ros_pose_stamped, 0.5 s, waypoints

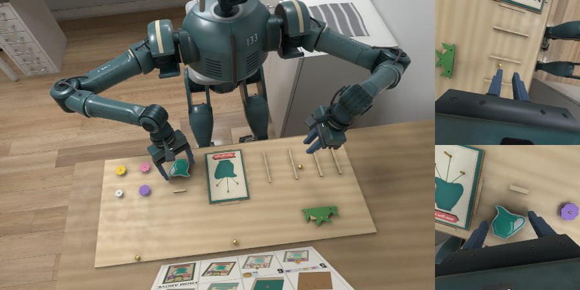R 400 -228 31, 28 13 -95, 43 -90 0, 85. L 438 170 107, -2 -31 -95, -100 6 0, 22. Base. Camera 821 -126 851, -51 3 -86, 16 99 -5
right_pose: {position: {x: 0.4004, y: -0.2276, z: 0.0314}, orientation: {x: -0.963, y: -0.220, z: -0.152, w: 0.034}}
right_gripper: {position: 0.0854}
left_pose: {position: {x: 0.4380, y: 0.1702, z: 0.1070}, orientation: {x: 0.677, y: -0.719, z: 0.106, w: 0.115}}
left_gripper: {position: 0.0219}
base: {forward: 0.0000, left: 0.0000, turn_left: 0.000}

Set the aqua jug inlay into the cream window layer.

right_gripper: {position: 0.0631}
left_pose: {position: {x: 0.4379, y: 0.1703, z: 0.1069}, orientation: {x: 0.677, y: -0.719, z: 0.106, w: 0.115}}
base: {forward: -0.0002, left: 0.0000, turn_left: 0.000}
